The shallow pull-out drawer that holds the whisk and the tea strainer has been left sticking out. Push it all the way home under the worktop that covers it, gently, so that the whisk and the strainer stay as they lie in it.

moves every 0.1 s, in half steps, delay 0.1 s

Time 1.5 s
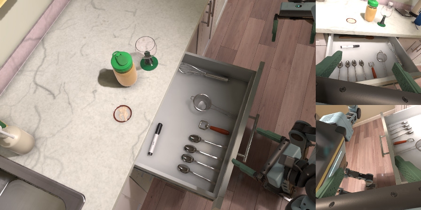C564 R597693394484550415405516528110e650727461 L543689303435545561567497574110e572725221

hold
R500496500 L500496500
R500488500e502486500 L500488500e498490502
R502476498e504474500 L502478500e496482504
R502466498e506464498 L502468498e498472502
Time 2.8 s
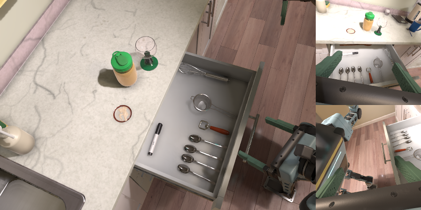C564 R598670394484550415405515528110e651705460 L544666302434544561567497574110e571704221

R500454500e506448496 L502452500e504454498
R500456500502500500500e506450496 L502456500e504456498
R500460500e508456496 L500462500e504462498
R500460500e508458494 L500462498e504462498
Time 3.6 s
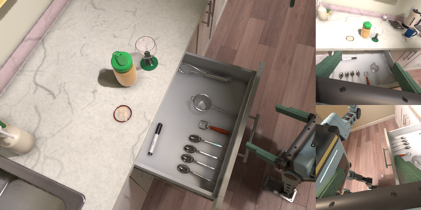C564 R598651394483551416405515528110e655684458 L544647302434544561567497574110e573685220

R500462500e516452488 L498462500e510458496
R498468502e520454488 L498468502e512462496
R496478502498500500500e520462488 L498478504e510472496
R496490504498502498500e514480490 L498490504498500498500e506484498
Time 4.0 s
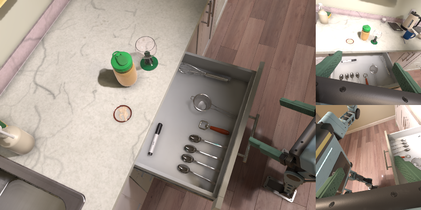C564 R598643394483551416405515528110e658673455 L544639302434544561567497574110e575675219

R496504504e504496496 L496502504
hold
hold
hold
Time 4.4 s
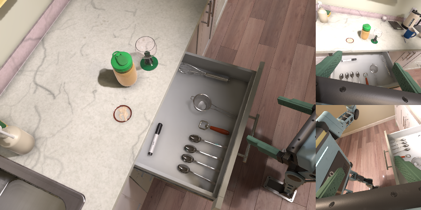C564 R597644395484550415405517528110e660671454 L543640303435545561567497574110e576674219

R502496498
hold
Le508494490
L500498498
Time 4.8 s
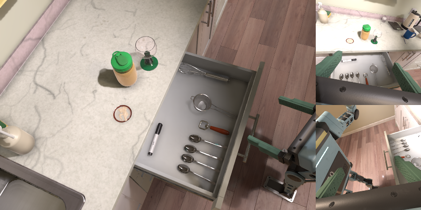C564 R597644394483550415405516528110e660671454 L543639303435545561567497574110e576674219

Le514488486
hold
R500498500 Le512488488
hold
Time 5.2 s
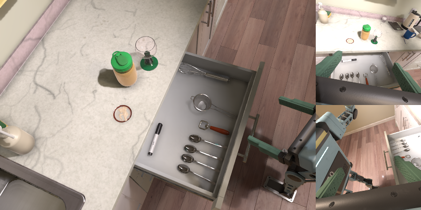C564 R597643394483550415405516528110e660671454 L543639303435545561567497574110e578671217

Le512486490
L500498498500500500460
L498508494500498498460
L494516490502498496460
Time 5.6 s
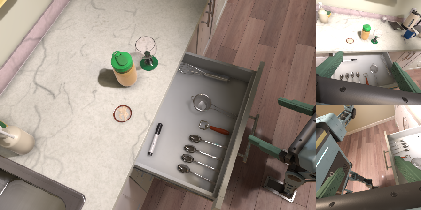C564 R597643394483551415405516528110e660671454 L543639302435545561567497574097e581669215

L490530484506496494460e512544498
L486546476508494490469
L484566466510492486500
L482580460512492484500
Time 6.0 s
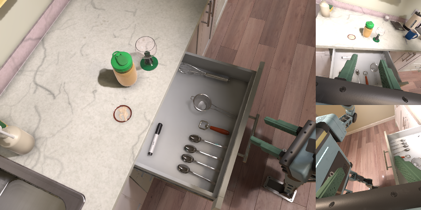C564 R597643394483550415405516528110e660671454 L541647298435546561564489576045e583679215

L484590460512490482500
L488596462514488480500
L492598464514486478500e576588515
L496600466514486476500e584574513
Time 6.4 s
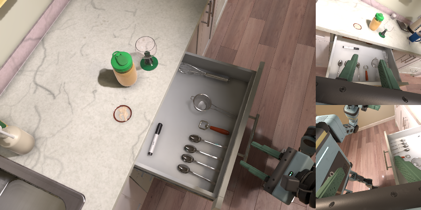C564 R597643394483551415405516528110e660671454 L538668289437549561555472579045e593703219

L502600470516486476500e586572521
L506602474518486476500
L514602482518486474500
L520600488518486472500
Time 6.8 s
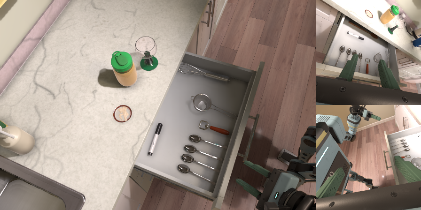C564 R597643394483551415405516528110e660671454 L538691283440552561539453579045e613720224

L526596496518484474500
L530590502518484474500
L534584510518486472500
L536578516518486472500
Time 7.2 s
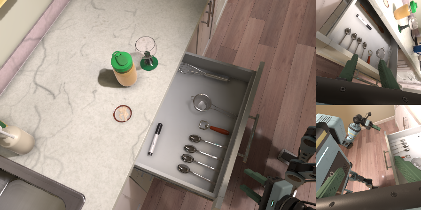C564 R597643394483551415405516528110e660671454 L544712283444555562519435574045e632730233

L540572524518484474500
L540568532518484474500
L540562538518486472500
L540556542520486472500
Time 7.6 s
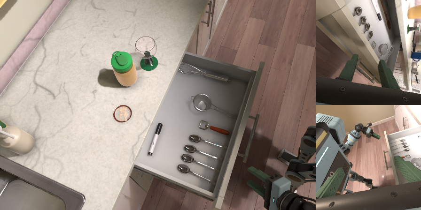C564 R597643394483551415405516528110e660671454 L553728289448557564496424565045e647734244

L538552546520484474500
L536548550518484474500
L530544554518486472500
L524540556518486472500e526504544
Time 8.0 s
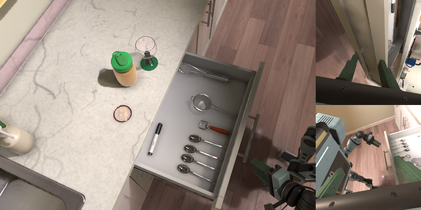C564 R597643394483551415405516528110e660671454 L561739299452557567473418551045e658736256

L518538558518486474500e520498518
L512536556520486474500e510496502
L502534554520486474500e496504508
L494532552518486474500e486508508
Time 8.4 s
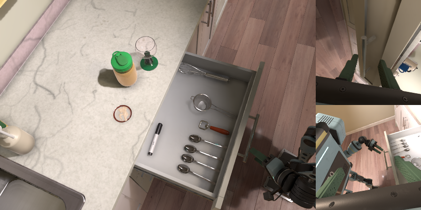C564 R597643394483551415405516528110e660671454 L564748312456556570451420534045e663736262

L486530546512490482500e482510512
L484524534504496492500
L488518524
L490512516500500500500
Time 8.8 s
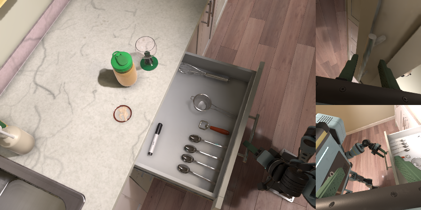C564 R597643394483551415405516528110e660671454 L562754321458556572441424525045e659738265

L494506508
hold
hold
L500500500500500500460
L500500500500500500460
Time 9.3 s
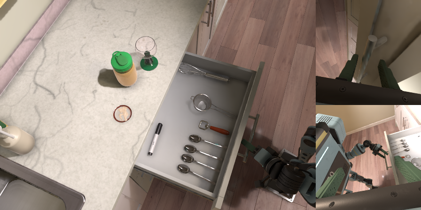C564 R597643394483551415405516528110e660671454 L561755323458556572441423525045e658739267

L500500500500500500462
hold
hold
L502488500
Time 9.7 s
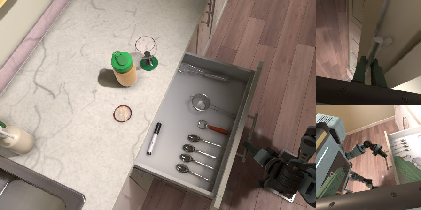C564 R597643394483551415405516528110e660671454 L561757323459557571440424526012e658739267

L500490500
L496492502502500500500
L490494504500500498500
L482496510500500496500
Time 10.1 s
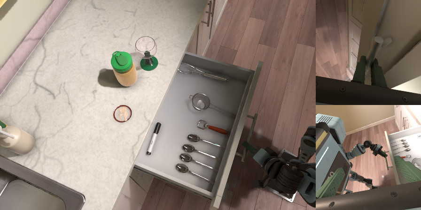C564 R597643394483551415405516528110e660671454 L560756323459557571440424526012e657739267

L472498514498500494500
L458500518498498494500
L446502524
L434506530498496498500
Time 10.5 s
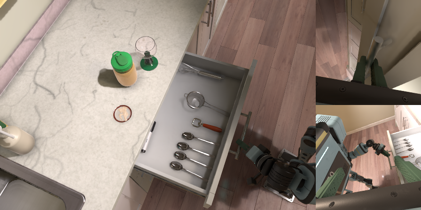C564 R597643394483551415405516528110e660671454 L553757326459558571439425526012e649742269

L424508531498494502500
L418510535498492506500
L414512535496490510500
L414514535496488512500
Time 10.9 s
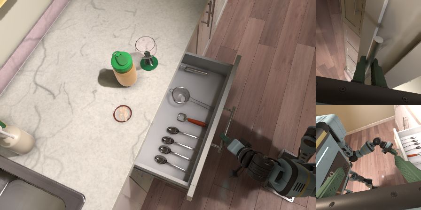C564 R597643394483551415405516528110e660671454 L536757333458557570440424526012e632744275

L414516535496488512500
L414518535496488510500
L414518533496486512500
L414518533498486512500
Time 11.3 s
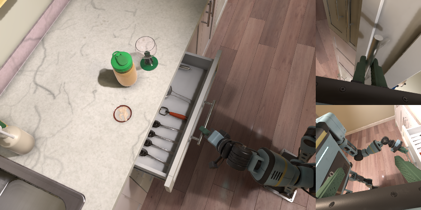C564 R597643394483551415405516528110e660671454 L516756341449553568447419524013e617743283

L416520531498488510500
L420518529498490510500
L428518528498490510500
L440518522
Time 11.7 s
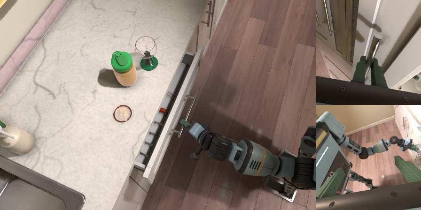C564 R597643394483551415405516528110e660671454 L497756349442548566453414521013e603738291

L452516518498494504500
L464516512498496502500
L476516508498498502500
L486516504
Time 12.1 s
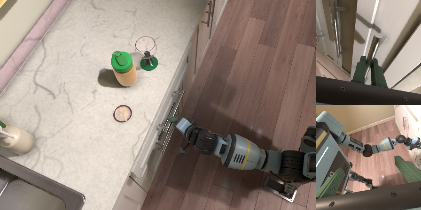C564 R597643394483551415405516528110e660671454 L485756353439546565456413520012e592733295

L494514500498500500500
L496514500
L496514500
L496514500
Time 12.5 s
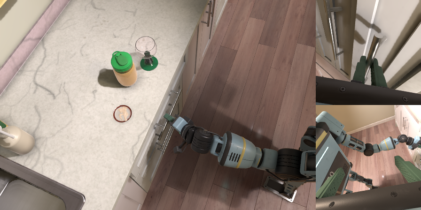C564 R597643394483551415405516528110e660671454 L482756355439545565456412520012e590731296

L498514500
L498514500
L498514500
L498514500
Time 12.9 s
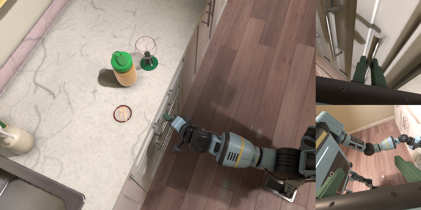C564 R597643394483551415405516528110e660671454 L481756355439545565456412520012e588730296

L496514500
L494514502
L492514502
L492514502
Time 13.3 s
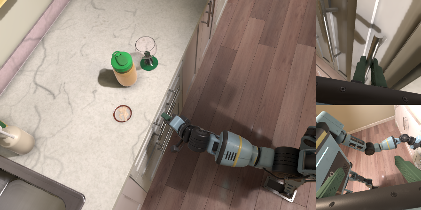C564 R597643394483551415405516528110e660671454 L479756356439545565456412520012e586729297

L490514502
L492514502
L494514502
hold
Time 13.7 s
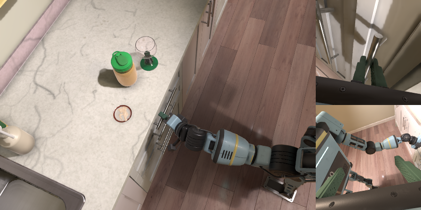C564 R597643394483551415405516528110e660671454 L476756357439545565456412520012e584727298

L502514498
hold
hold
L498514500
L494514502
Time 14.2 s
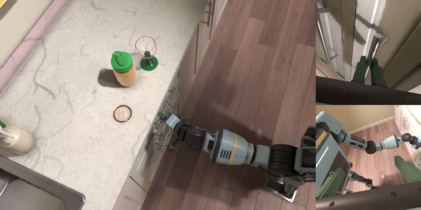C564 R597643394483551415405516528110e660671454 L476756357439545565456412520012e583726298

hold
L498514500
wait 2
L498502500500500500500
hold
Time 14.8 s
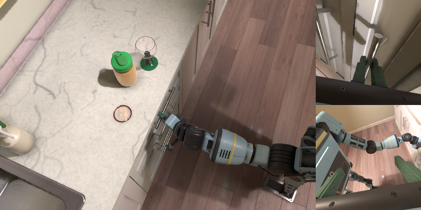C564 R598643394483551415405516528110e660671454 L475756357439545565456412520012e582726299

hold
hold
L500500500
hold
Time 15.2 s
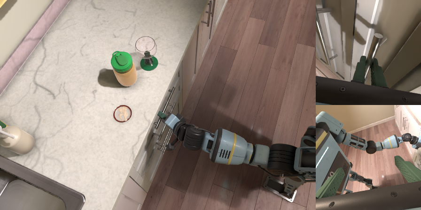C564 R597643394483551415405516528110e660671454 L475756357439545565456412520012e582726299

hold
hold
L500500500500500500534
L500504500
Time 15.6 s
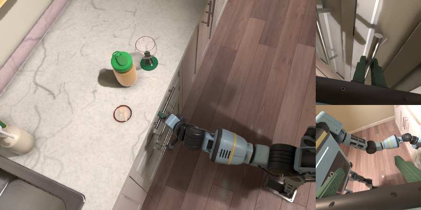C564 R597643394483551415405516528110e660671454 L475756357439545565456412520012e582726299

L500512500
L502518498498502498500
hold
hold
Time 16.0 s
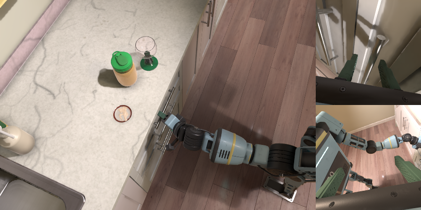C564 R597643394483551415405516528110e660671454 L475757357439546565456413520046e582725298

hold
L504500496
L508496492
L514492486
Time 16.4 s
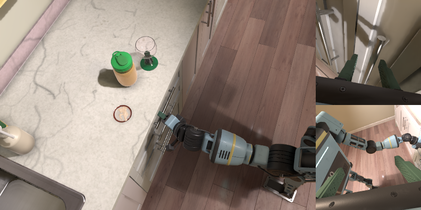C564 R597643394483551415405516528110e660671454 L475757357440546565456413520046e582726298

L524486478
L538480470
L548478464
L558476460
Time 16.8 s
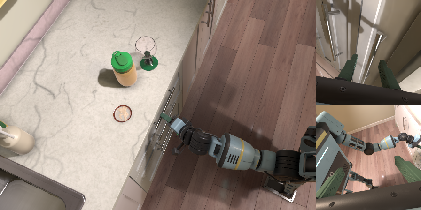C564 R597643394483551415405516528110e660671454 L482754351440546565455413520046e588731294

L566476456500500500500
L566482458
L564486460
L556490466500500500500
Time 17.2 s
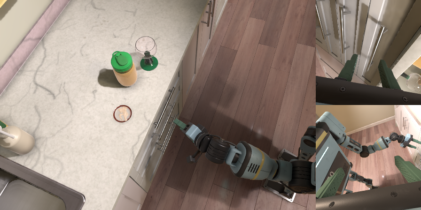C564 R597643394483550415405516528110e660671454 L496749342439546565456413520046e601738287

L544494472
L530498480
L520500488
L510500494
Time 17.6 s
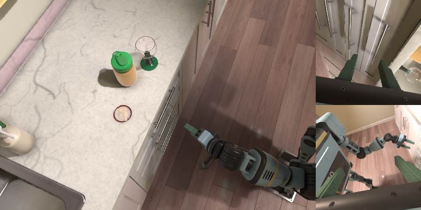C564 R597643394483551415405516528110e660671454 L506748337439546565456413520046e611742282

hold
hold
hold
hold
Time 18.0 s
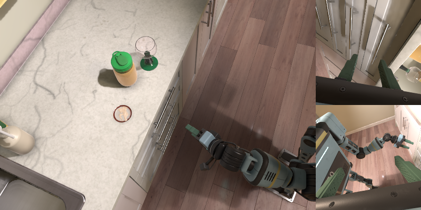C564 R597643394483551415405516528110e660671454 L506748336440546565456413520046e612742281

hold
hold
hold
hold
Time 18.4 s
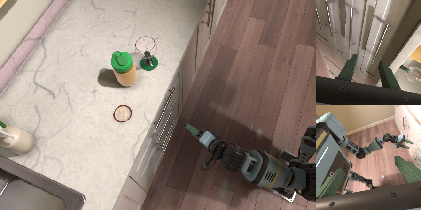C564 R597643394483551415405516528110e660671454 L506748336440546565456413520046e612742281

done
